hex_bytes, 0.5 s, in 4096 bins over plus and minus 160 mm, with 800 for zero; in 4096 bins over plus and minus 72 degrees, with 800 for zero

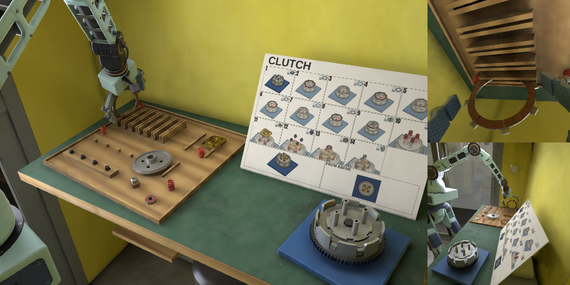R -304 543 1084, -7 87 49, -54 38 -75, 134. Base. Camera 610, -3 54 84, 100 6 0

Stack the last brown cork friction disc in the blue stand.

7F57FB7E780080080024B800800800
